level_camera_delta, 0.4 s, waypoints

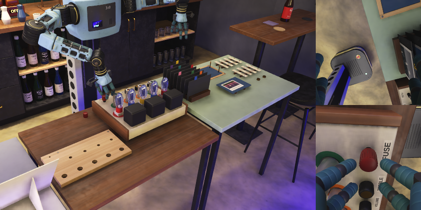R -216 836 1391, 16 97 16, -69 0 72, 29, tips 19 -23 131, 19 23 131, -19 22 131, -19 -23 131. L 175 647 1858, 0 100 0, 39 0 -92, 112, tips 19 66 131, 19 -66 131, -19 -66 131, -19 66 131. Base. Camera 952, 4 54 84, 100 -7 0

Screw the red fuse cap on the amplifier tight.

R500503501500500500473t500521492i500470487m500470487r500528488 L500500500 B500500500
